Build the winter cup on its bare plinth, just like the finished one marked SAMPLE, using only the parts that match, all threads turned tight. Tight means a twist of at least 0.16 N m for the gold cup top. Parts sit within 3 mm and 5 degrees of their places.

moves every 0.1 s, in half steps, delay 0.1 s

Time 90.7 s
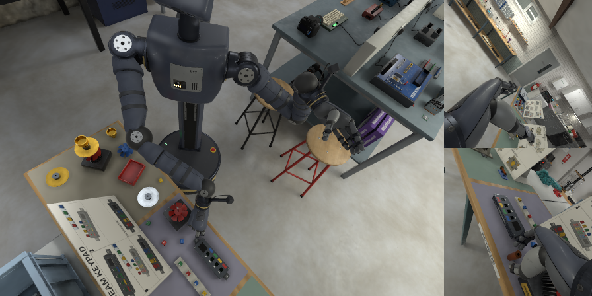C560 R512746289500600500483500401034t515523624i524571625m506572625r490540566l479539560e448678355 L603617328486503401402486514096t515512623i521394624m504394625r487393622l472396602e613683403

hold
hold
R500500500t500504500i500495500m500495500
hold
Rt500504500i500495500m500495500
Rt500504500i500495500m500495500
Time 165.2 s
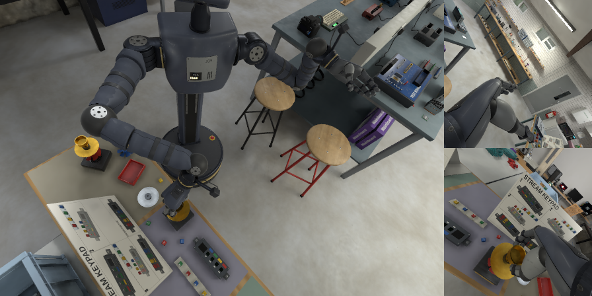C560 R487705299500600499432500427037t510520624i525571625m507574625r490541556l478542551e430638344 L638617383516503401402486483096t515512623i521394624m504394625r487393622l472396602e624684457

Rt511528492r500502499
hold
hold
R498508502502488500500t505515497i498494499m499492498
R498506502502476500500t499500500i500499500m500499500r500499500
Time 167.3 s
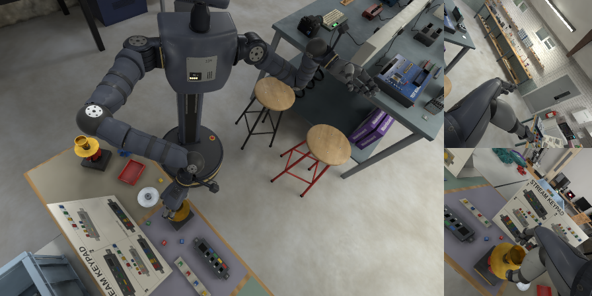C560 R487705300500600500444500417065t515507624i524586625m506587625r491540566l479539559e426636345 L638617383516503401402486483096t515512623i521394624m504394625r487393622l472396602e624684457

R464448500498494494500e451470516
R434454497496490490500
R408470492493486486500
R396486493491484484500
R394492493491484482500
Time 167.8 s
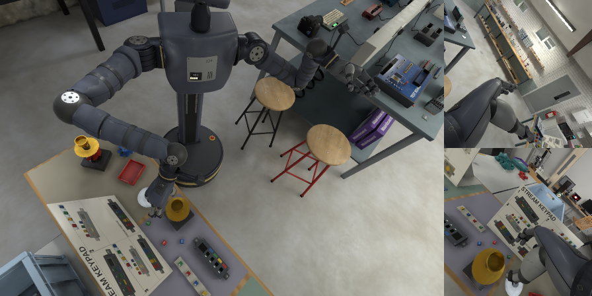C560 R471694298509600496451501413065t515507624i524586625m506587625r491540566l479539559e402633355 L638617383516503401402486483096t515512623i521394624m504394625r487393622l472396602e624684457

R398492493491484484500e393514577
R412492494493486486500e413510574
R428492495493490488500
R448496496496492492500
R466498496498494494500
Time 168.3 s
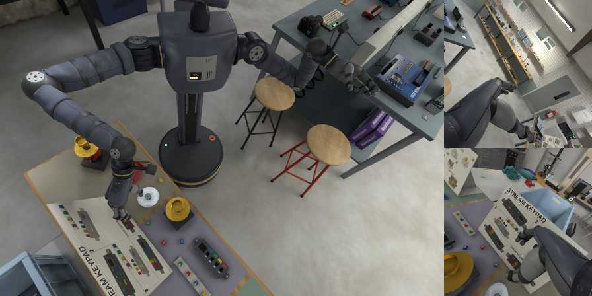C560 R448691296522597491463500407065t515507624i524586625m506587625r491540566l479539559e380637373 L638617383516503401402486483096t515512623i521394624m504394625r487393622l472396602e624684457

R482500497
hold
hold
hold
hold
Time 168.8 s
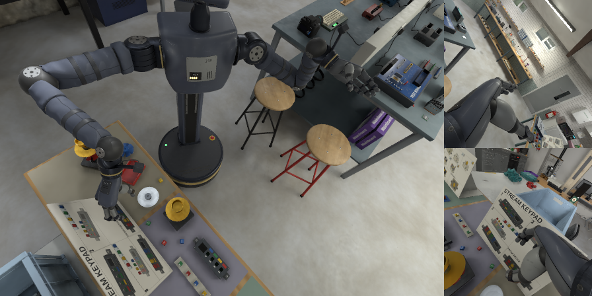C560 R445691296524597491465500406065t515507624i524586625m506587625r491540566l479539559e378638375 L638617383516503401402486483096t515512623i521394624m504394625r487393622l472396602e624684457

hold
hold
hold
hold
hold
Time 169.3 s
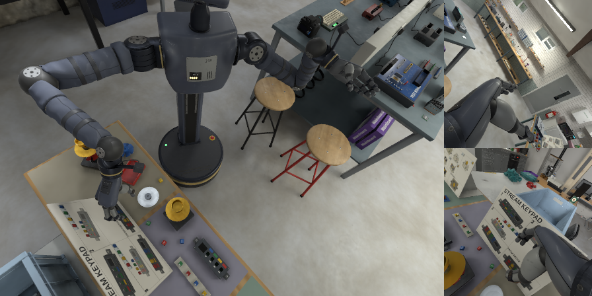C560 R445691296524597491465500407065t515507624i524586625m506587625r491540566l479539559e378638375 L638617383516503401402486483096t515512623i521394624m504394625r487393622l472396602e624684457

hold
hold
hold
hold
hold
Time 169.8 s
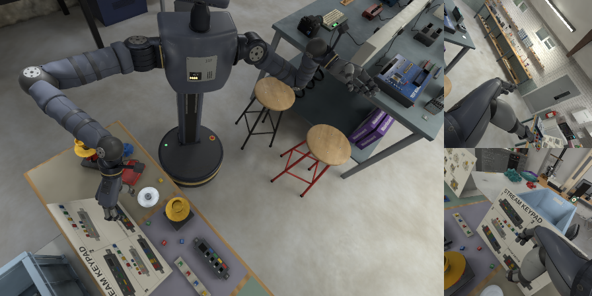C560 R445691296524597491465500407065t515507624i524586625m506587625r491540566l479539559e378638375 L638617383516503401402486483096t515512623i521394624m504394625r487393622l472396602e624684457

done
